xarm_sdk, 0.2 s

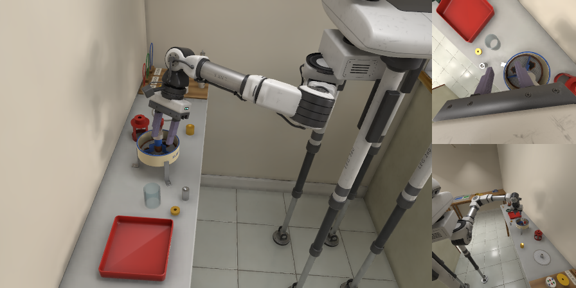R 745 189 179, 22 30 -93, 78 -62 -2, 46. Camera 684 981 801, -9 -77 -63, -100 6 7
arm.set_servo_cartesian([744.9, 188.8, 178.7, -178.9, -21.9, 51.2])
arm.set_gripper_position(355)

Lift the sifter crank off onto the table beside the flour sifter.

arm.set_servo_cartesian([758.7, 145.3, 188.4, -180.0, -26.1, 56.2])
